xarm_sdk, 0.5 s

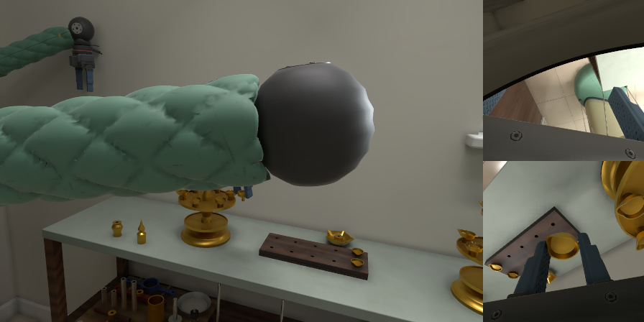R 725 -229 205, 28 2 -96, -5 100 0, 33. L 561 521 431, 0 0 -100, 0 -100 0, 110. Base. Camera 149 -852 500, 65 72 -24, 75 -66 6
right.set_servo_cartesian([724.6, -229.4, 205.3, 179.9, 16.4, -177.2])
right.set_gripper_position(255)
left.set_servo_cartesian([561.0, 521.0, 431.1, -180.0, 0.1, 0.0])
left.set_gripper_position(850)
base.move(0.0, 0.0, 0.0)

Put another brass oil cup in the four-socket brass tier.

right.set_servo_cartesian([694.4, -111.6, 283.8, 180.0, 16.1, -178.2])
right.set_gripper_position(0)
left.set_servo_cartesian([562.0, 521.4, 430.4, -180.0, 0.1, 0.0])
base.move(-0.1, 0.0, 0.0)
